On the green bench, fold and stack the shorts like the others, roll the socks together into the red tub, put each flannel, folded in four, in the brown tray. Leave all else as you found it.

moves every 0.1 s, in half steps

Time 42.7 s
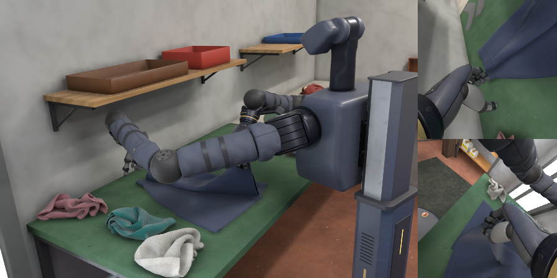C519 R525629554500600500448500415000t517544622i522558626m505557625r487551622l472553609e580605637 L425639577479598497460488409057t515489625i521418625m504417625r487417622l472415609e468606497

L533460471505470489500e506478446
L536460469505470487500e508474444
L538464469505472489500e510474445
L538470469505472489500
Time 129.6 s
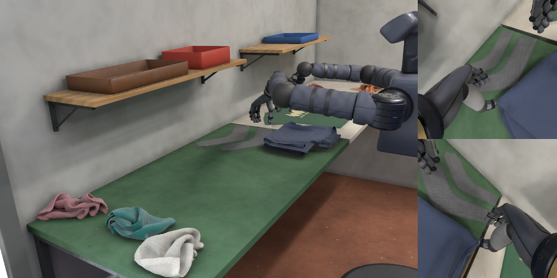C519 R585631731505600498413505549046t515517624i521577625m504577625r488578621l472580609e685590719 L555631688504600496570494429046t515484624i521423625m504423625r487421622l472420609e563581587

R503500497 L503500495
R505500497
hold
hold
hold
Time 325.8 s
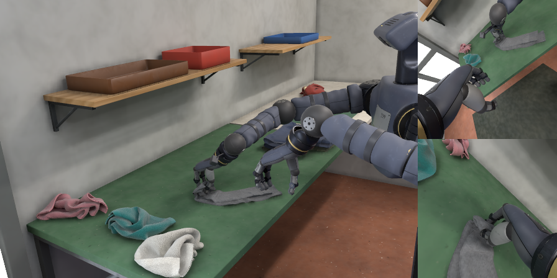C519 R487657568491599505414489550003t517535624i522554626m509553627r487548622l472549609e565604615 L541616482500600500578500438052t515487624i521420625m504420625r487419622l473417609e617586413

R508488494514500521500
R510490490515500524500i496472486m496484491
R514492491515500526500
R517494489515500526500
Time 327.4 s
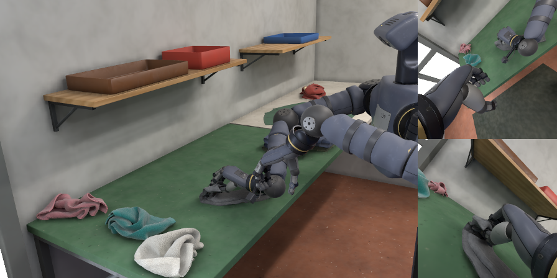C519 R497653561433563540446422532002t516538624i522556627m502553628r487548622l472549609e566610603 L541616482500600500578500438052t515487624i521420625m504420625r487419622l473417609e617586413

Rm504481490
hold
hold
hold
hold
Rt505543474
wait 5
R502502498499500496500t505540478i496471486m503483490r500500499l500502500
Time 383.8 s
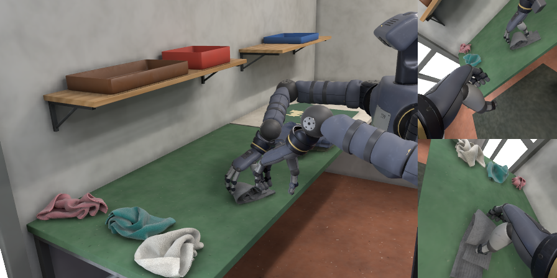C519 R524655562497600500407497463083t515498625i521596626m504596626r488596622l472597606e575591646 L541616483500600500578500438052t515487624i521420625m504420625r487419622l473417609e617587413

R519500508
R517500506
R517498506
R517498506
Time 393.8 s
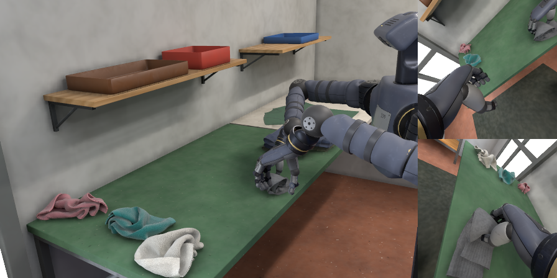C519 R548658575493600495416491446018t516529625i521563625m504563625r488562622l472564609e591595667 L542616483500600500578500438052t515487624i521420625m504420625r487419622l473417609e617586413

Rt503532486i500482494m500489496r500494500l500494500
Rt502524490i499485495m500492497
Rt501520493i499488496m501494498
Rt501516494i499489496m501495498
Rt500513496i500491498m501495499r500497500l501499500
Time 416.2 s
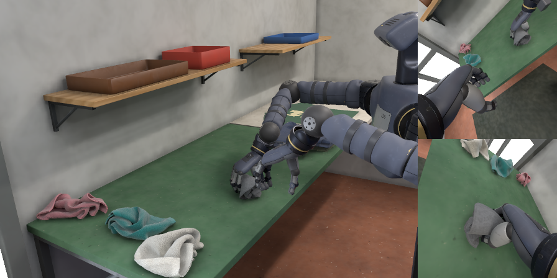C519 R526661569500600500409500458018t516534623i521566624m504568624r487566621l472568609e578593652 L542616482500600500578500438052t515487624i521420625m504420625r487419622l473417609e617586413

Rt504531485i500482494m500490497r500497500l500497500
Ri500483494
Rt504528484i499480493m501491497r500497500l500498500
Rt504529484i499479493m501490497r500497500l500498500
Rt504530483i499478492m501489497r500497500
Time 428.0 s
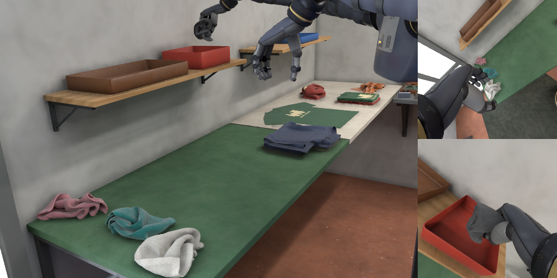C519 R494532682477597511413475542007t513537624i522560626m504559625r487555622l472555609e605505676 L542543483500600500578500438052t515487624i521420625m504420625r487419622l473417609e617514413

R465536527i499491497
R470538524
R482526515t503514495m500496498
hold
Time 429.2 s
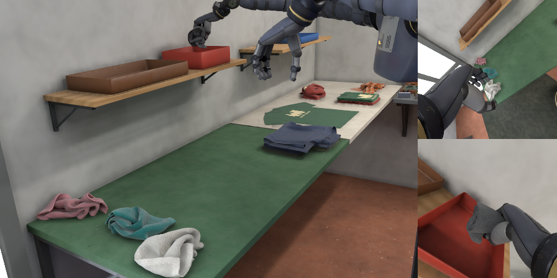C519 R487539688477597511413475542006t513537624i521559625m504559625r487555622l472555609e600508673 L542543483500600500578500438052t515487624i521420625m504420625r487419622l473417609e617514413

R494512501498502498500
R494514501498504498500t504519493i499488496m500494498
R496512501498504498500t504517494i500490496
R496512501498502498500t504514495i500491497m500495498
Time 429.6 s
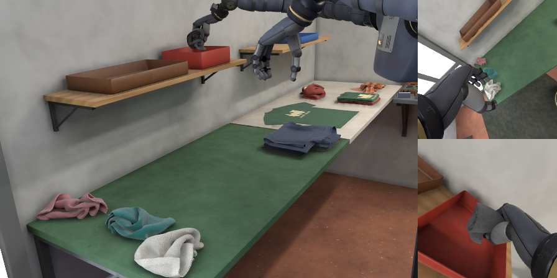C519 R486542688479597511413477544007t513537624i521559626m504559626r487555622l472555609e598509672 L541543483500600500578500438052t515487624i521420625m504420625r487419622l473417609e617514413

R496512501498502498500t504513496i500492497m501496498
R496512501499502496500t503512496
R495512503i499493498
R496512501498502498500t503514496i499492498
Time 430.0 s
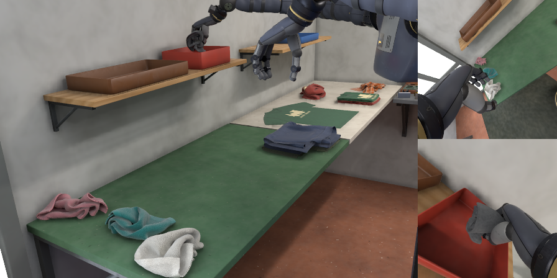C519 R485544689482598510413479545007t513536624i522559625m504559625r487555622l472555609e596509670 L542543483500600500578500438052t515487624i521420625m504420625r487419622l473417609e617514413

R496512501498502498500t503516495i499491497
R496512501498502498500m500495498
R496512501498504498500t503515495m500496498
R498512502499504496500t503514496i499492498
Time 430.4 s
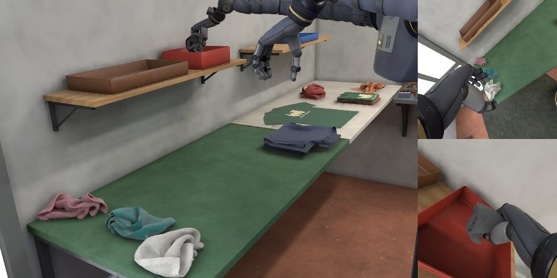C519 R485546690484598509414481547007t513536624i521559625m504559625r487555622l472555609e594510669 L542543483500600500578500438052t515487624i521420625m504420625r487419622l473417609e617514413

R496512499
R496512499498502498500m500496499
R496512501t503513496i499493498
R498514502t503512497
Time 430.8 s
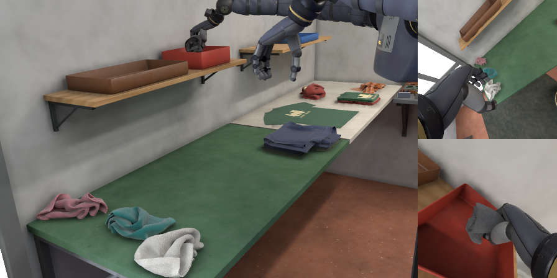C519 R484548690486599508414484548008t513536625i521559626m504559626r487555622l472555609e592511667 L542543483500600500578500438052t515487624i521420625m504420625r487419622l473417609e617514413

R498514500t503510497i500494498m500497499r501497499l501499500
R498512500t503509498i500495498
R498512500t503508498
R498512500t502507498i500496499
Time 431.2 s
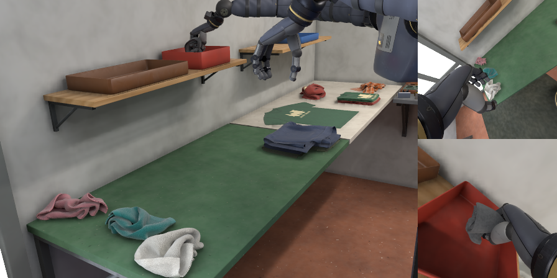C519 R484551690486599508414484548009t513535625i521559626m504559626r488554622l473554609e592512667 L542543483500600500578500438052t515487624i521420625m504420625r487419622l473417609e617514413

R498512500m500498499
R498514500
R498514500t502508498
R498512500i499495498
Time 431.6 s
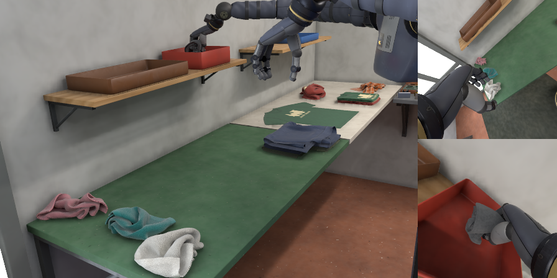C519 R483553691486599508414484548009t514535625i522560626m504559626r488554622l473554609e591513667 L542543483500600500578500438052t515487624i521420625m504420625r487419622l473417609e617514413

R498512500t502509498m500497499
R498512500
R498514500t502511497i499494498
R498514498
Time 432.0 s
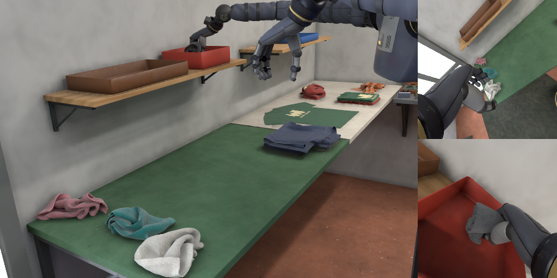C519 R483555691486599508414484549009t514535625i521559626m504558625r488554622l473554609e591514666 L542543483500600500578500438052t515487624i521420625m504420625r487419622l473417609e617514413

R498514498
R498512500
R500512500
R500512498e500492500
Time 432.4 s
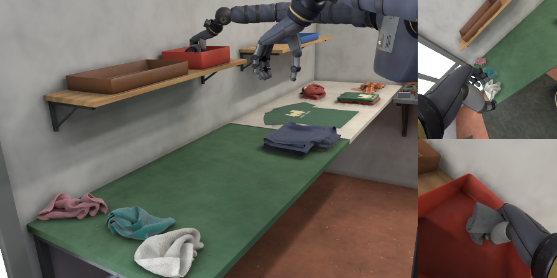C519 R483558691486599508414484548008t513535625i521559626m504558625r488554622l473554609e591515666 L542543483500600500578500438052t515487624i521420625m504420625r487419622l473417609e617514413

R500510498
hold
hold
hold
R498504500500500498500
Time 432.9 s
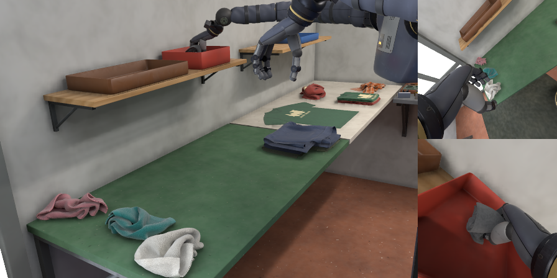C519 R483559691486599508414484548008t513536625i521559626m504558626r488554622l473554609e591514666 L542543483500600500578500438052t515487624i521420625m504420625r487419622l473417609e616514413

R498504500499500496500t502508498i500495499m500498499r499500500l499502500
Rt502500499i500500499m500502499r500506500l500507500
R498502500t502497500i500501500m500503500r500507500
R500502500500500498500t502491500i500507500m500508500r501512499l500512500
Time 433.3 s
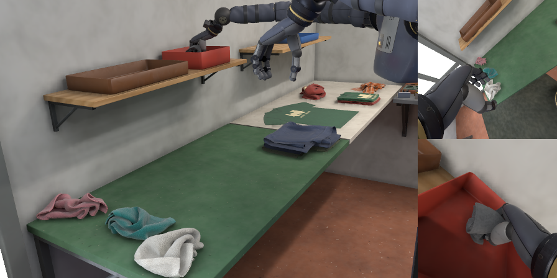C519 R483559691488599507414486549011t514534624i521561625m504561625r487559622l473559609e590514665 L542543483500600500578500438052t515487624i521420625m504420625r487419622l473417609e616514413

Rt502495500i500503500m500504500r500506499l500506500
R498500500498500498500t501488499i500510499m500508499r500509500l500511500
Rt501493500i500503500m500502500r500502500l500504500
R498500498t500489500i500508500m500507500r500508500l500509500
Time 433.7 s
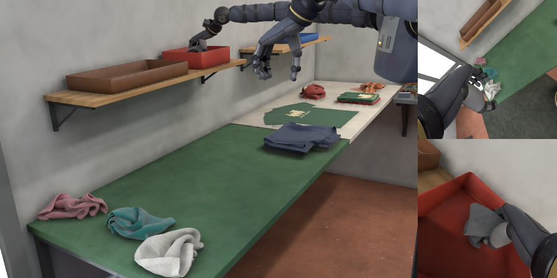C519 R483559691489599507414487549030t516524624i521569625m504568625r488568622l473570609e589514664 L542543483500600500578500438052t515487624i521420625m504420625r487419622l473417609e616514413

Rt500497500i500503500r500505500l500505500
Rt499493500i500506500m500508500r500508500l500508500
R500500500498500498500t499496500i500503500m500504500r500504500l500504500
Rt500494500i500506500m500506500r500507500l500506500
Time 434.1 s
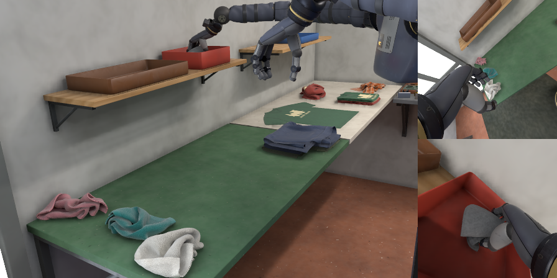C519 R483558691490599506413488549042t515517624i521575625m504575625r488575621l472578609e589514664 L542543483500600500578500438052t515487624i521420625m504420625r487419622l473417609e616514413

R498500498t500498500i500504500m500503500r500504500l500503500
R498500498t500495500i500507500m500506500r500506500l500506500
Rt500497500i500503500m500503500r500503500l500503500
R500500498498500498500t500493500i500506500m500507500r500506500l501504500
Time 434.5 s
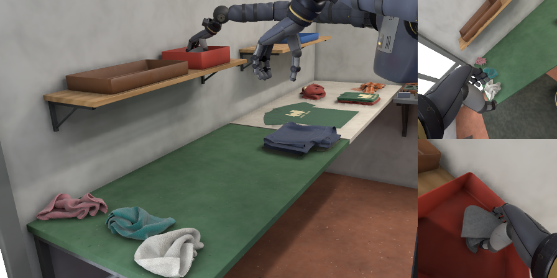C519 R483558691490599506413489549051t515514624i521580626m504580625r487581621l472583610e588514664 L541543483500600500578500438052t515487624i521420625m504420625r487419622l473417609e616514413

R500500498t500497500i500503500m500503500r500503500l500503500
R498500498t500493500i500507500m500507500r500507500l501504500
R498498500t500497500i500503500m500503500r500503500l500504500
Rt500493500i500507500m500507500r500507500l500507498
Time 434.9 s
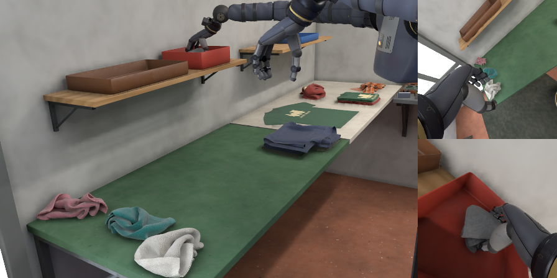C519 R483558691491599505413490549065t515507624i521587626m504587625r487587622l473589609e587514663 L542543483500600500578500438052t515487624i521420625m504420625r487419622l473417609e616514413

R498500498500500498500t500497500i500503500m500503500r500503500l500504499
R498500498498500498500t500493500i500507500m500507500r500507500l500507497
Rt500496500i500503500m500503500r500503500l500503499
Rt500493500i500507500m500507500r500507500l499506498
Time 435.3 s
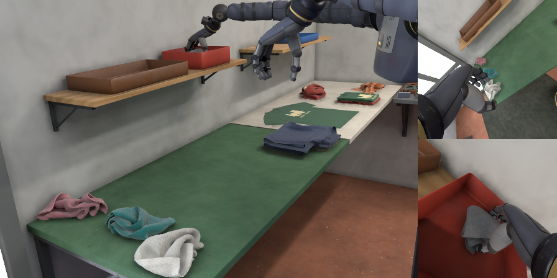C519 R483557691492600505413491549077t515501624i521593626m504593625r487594622l473595607e587514662 L542543483500600500578500438052t515487624i521420625m504420625r487419622l473417609e616514413

R500500500500500498500
hold
Rl500502499
hold
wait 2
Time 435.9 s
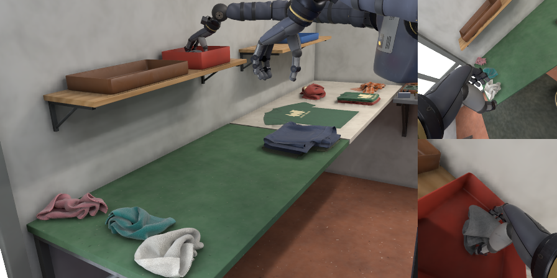C519 R483557691493600505413492549087t515496624i521598626m503598625r487598622l472597606e586513662 L542543483500600500578500438052t515487624i521420625m504420625r487419622l473417609e616514413

R501488496500500502500t500499500i500501500m501502500r500501500l500502499
R503474497501500504500t500497500i500502500m501503500r500503500l500503498
R505464497i500502500
R507464497501500504500i500502500m500502500l499503498
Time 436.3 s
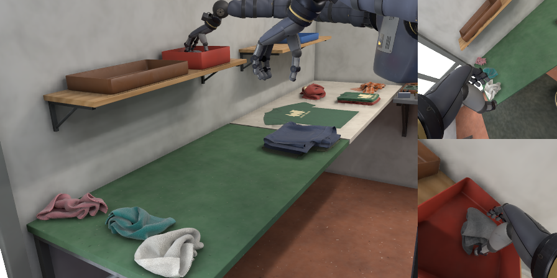C519 R483552691491599505413490549092t515493624i521600626m504600625r487601622l473597606e588512663 L541543483500600500578500438052t515487624i521420625m504420625r487419622l473417609e616514413

R508460494501500504500r500501500
R508456494502500502500
R510452490503498503500
R513450487503496505500
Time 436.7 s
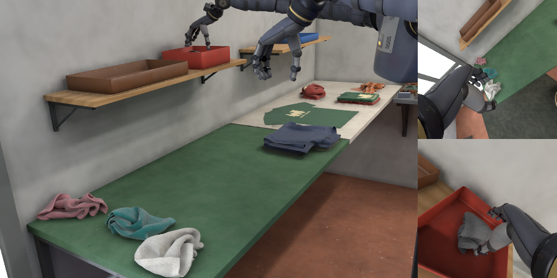C519 R485542689488599506413487548093t515493624i521601626m504601625r487601622l473597606e591508666 L541543483500600500578500438052t515487624i521420625m504420625r487419622l473417609e616514413

R517454487501496504500
R520460486502496502500t500502500i500498500m500498500r500498500l500502499e521478515
R524468483502496502500t500507501e527478518
R529474482500496502500t500503500i500498500m500497500r500497500l500501500
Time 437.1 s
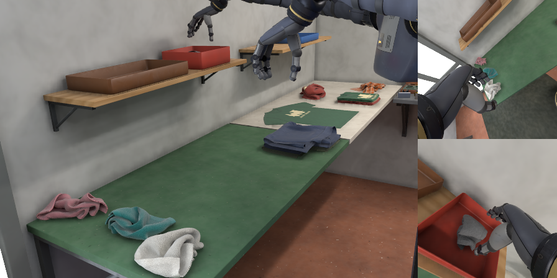C519 R489533687485599508412483545089t515495625i521599626m504600625r487600622l473597606e597504670 L542543483500600500578500438052t515487624i521420625m504420625r487419622l473417609e617514413

R533482483500496500500t500507501i500497500
R533484481t501515501i500492501m500495500r500497500l499500500
R533488481500498500500t500501500i500499500m500499500
R531490482500496500500t500508500i500496500m500496500
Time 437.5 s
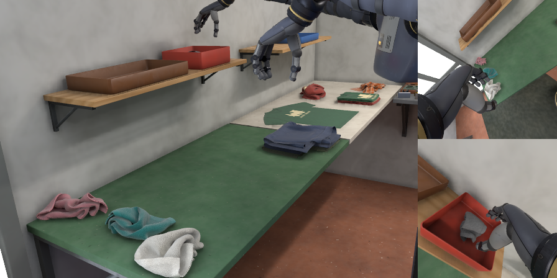C519 R496529683484598507412483544073t515507626i521594626m504596625r487597622l472597606e604504675 L542543483500600500578500438052t515487624i521420625m504420625r487419622l473417609e617514413

R519496488500498500500t500491499i500502499m499500500
R507502495
Rt500492499m500501500
hold
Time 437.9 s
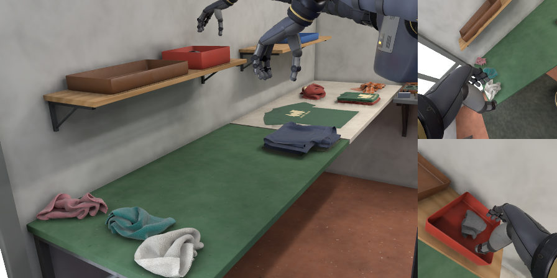C519 R499528682484598507411482543082t515499625i521595625m504596625r487597622l472597606e607504676 L542543483500600500578500438052t515487624i521420625m504420625r487419622l473417609e616514413

hold
hold
R522502482500496500500t500503500i500498500m500499500r500498500l500498501
R545502465500492498500t500511501i500494501m500497500r500495500l500496502
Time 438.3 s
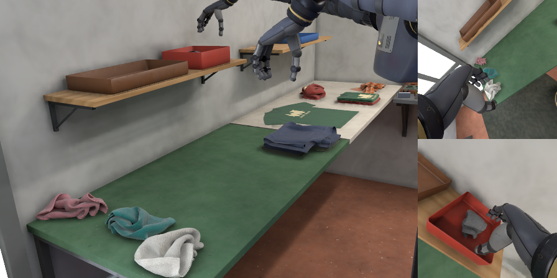C519 R500529681484598507411483542082t515498624i521595625m504596625r487596622l472597606e608504677 L541543483500600500578500438052t515487624i521420625m504420625r487419622l473417609e617514413

R556502459500490498500t500503500i500498500m500499500r500496500l500497501
R559504458498488498500t500515501i500492501m500495500r500495500l501495502
R559506454498488498500t500499499i500499499m500497500l501498501
R558508450499488496500t500505500i500497500r500496500l500498501e544502516
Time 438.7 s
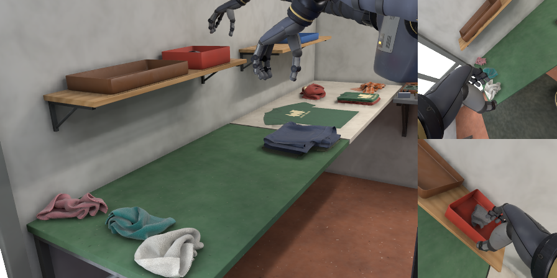C519 R513529672485599506408484535065t515510625i521588626m504591625r487590622l473591609e618507682 L542543483500600500578500438052t515487624i521420625m504420625r487419622l473417609e616514413

R559510448499486496500t501518498i499490500m500493500r500496500l500498501e542500514
R559512446499484496500t500502500i500496500m500495500r500496500l500496501
R560514444499480496500m500495500r500497500
R560516442499472494500t499492500i500501500m500499500l499502499
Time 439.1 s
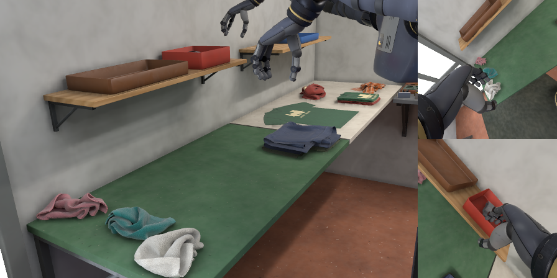C519 R525531660486599504404486523056t515514625i521584626m504586625r487586622l473585610e627508685 L542543483500600500578500438052t515487624i521420625m504420625r487419622l473417609e616514413

R558520441500468492500l499503499
R553524438500466492500t500498500i500501500r500498500l499503499
R549528435500466492500t500505500i500498500m500498500l499500499
R545530434500466492500t500501500m500497500r500498500l499503499
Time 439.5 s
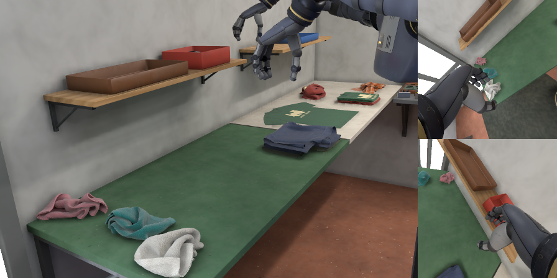C519 R538536648491600502400491499059t515511625i521584626m504585625r487584622l473583611e634511686 L542543483500600500578500438052t515487624i521420625m504420625r487419622l473417609e616514413

R541532437500468492500t501507500i500497500m500498500l499501498
R536534440499470494500t500499500m500498500r500498500l499505498
R531534443499472494500l500500499
R526534446499472494500t500498500m499500500
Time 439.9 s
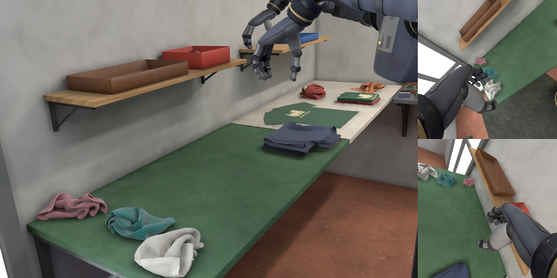C519 R546542635495600500403495477053t515513625i521581626m504582625r488582622l472586609e636513687 L542543483500600500578500438052t515487624i521420625m504420625r487419622l473417609e616514413

R523534450499474494500m500499500r500499500l500498500
R519532453501476496500r500499500l500498500
R516532454501478496500t500505500i500497500m500498500
R514528458499480496500t500500499i500500499m500499500
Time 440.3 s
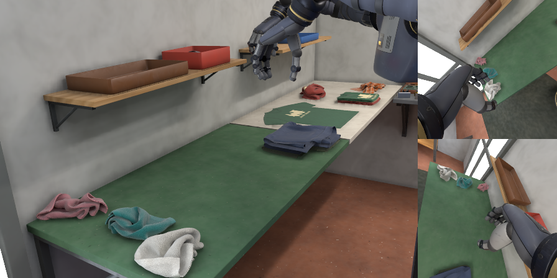C519 R551549625499600501409499460053t515513625i521581626m504581625r488581622l473583610e634513687 L542543483500600500578500438052t515487624i521420625m504420625r487419622l473417609e616514413

R508518473t500505499i500497499m500498499
Rt500498500i500501500m500499500
R498502500500500500500
R500502500
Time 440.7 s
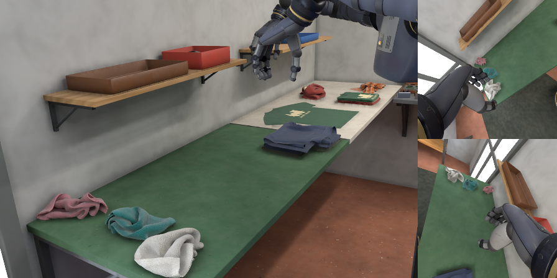C519 R552551622500600500411500455051t515514624i521580625m504580625r488581622l473583610e632513686 L542543483500600500578500438052t515487624i521420625m504420625r487419622l473417609e616514413

hold
B500500505
B500500514
B500500524
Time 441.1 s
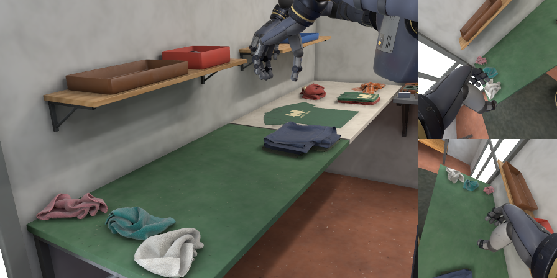C519 R551551620500600500411500454052t515513625i521581626m504580625r488581622l473583610e630513686 L543543481500600500579500439052t515487624i521420625m504420625r487419622l473417609e619514413

R497502495 L499504494 B500500534
B500500543
B500500551
R499502496 L501502496 B500500558
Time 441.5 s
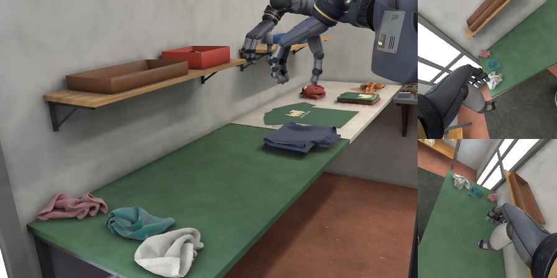C519 R543551606500600500418500443052t515513625i521581626m504580625r488581622l473583610e613513681 L552543467500600500586500449052t515487624i521420625m504420625r487419622l473417609e635514409

B500500565
B500500571
R501502496 B500500576
R501502496500498500500 L501504496 B500500579
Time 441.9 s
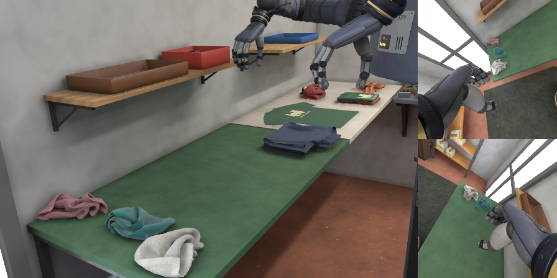C519 R533551581500600500431500428052t515513625i521581626m504580625r488581622l473583610e587513669 L571543446500600500595500468052t515487624i521420625m504420625r487419622l473417609e665514406

B500500581
B499500582
B500500583
B501500581
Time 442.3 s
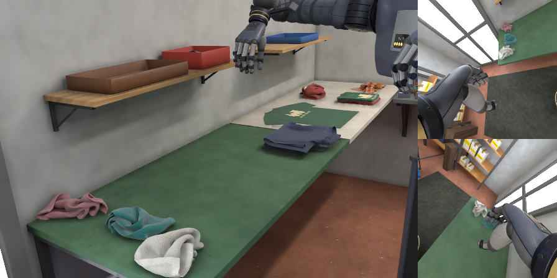C519 R533550550499600500451499413052t515513625i521581626m504580625r488581622l473583610e557513644 L602543428499600500600501492052t515487624i521420625m504420625r487419622l473417609e695514411

B501500579
B500500575
B500500572
B501500568
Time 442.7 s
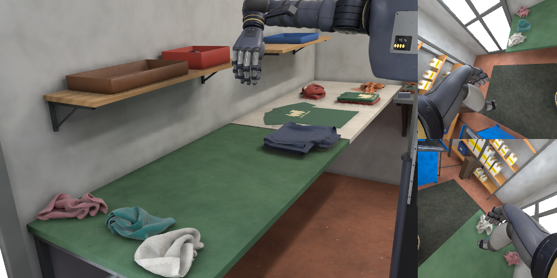C519 R532551520500600500472500404052t515513625i521581626m504580625r488581622l473583610e538512619 L626544417500600500599500513052t515487624i521420625m504420625r487419622l473417609e724514422

B501501560
B500501549
L485504493 B500501539
R494502501 L492502498 B500500530
